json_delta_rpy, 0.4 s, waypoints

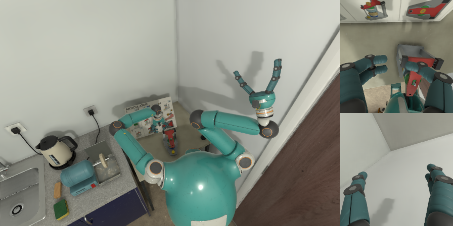R 128 -207 1682, 63 14 77, -56 -61 56, 126, tips 0 -75 146, 12 74 147, -12 74 147. L 468 174 986, 1 -4 -100, 10 -99 4, 35, tips 0 26 129, 12 -25 131, -12 -25 131. Base. Camera -383 168 2045, 69 -6 -72, -14 -99 -5

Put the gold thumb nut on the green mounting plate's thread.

{"right": {"position": {"x": 0.8, "y": 0.3, "z": -0.3}, "rotation": {"roll": -0.1, "pitch": 0.4, "yaw": 0.2}, "index": {"index_x": 0.0, "index_y": -0.1, "index_z": 0.0}, "middle": {"middle_x": 0.0, "middle_y": -0.1, "middle_z": 0.0}}, "left": {"position": {"x": 23.3, "y": 93.1, "z": 18.7}, "rotation": {"roll": 0.8, "pitch": 0.3, "yaw": 23.2}, "grip": 0.29, "thumb": {"thumb_x": 0.0, "thumb_y": 0.7, "thumb_z": 0.0}, "index": {"index_x": 0.0, "index_y": -0.9, "index_z": -0.1}, "middle": {"middle_x": 0.0, "middle_y": -0.9, "middle_z": -0.1}}}
